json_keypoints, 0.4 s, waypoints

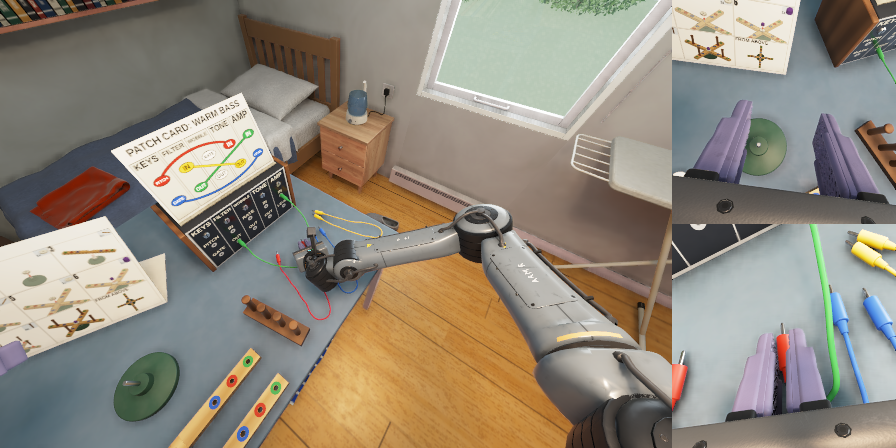R 626 -139 20, 82 -5 -57, -6 -100 1, 11. L 459 328 355, 64 -8 -77, -12 -99 0, 50. Base. Camera 224 -36 688, 51 -29 -81, -49 -87 0
{"right": {"points": [527.4, -132.3, 88.3, 626.8, -123.3, 20.0, 625.0, -154.0, 20.1]}, "left": {"points": [382.7, 338.0, 447.3, 455.0, 293.7, 355.4, 463.3, 363.3, 355.1]}, "base": [0.0, 0.0, 0.000]}

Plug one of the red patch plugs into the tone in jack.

{"right": {"points": [528.5, -132.3, 171.9, 627.5, -127.7, 103.5, 626.5, -147.7, 103.6]}, "left": {"points": [382.9, 337.8, 447.5, 455.2, 293.5, 355.6, 463.5, 363.1, 355.2]}}
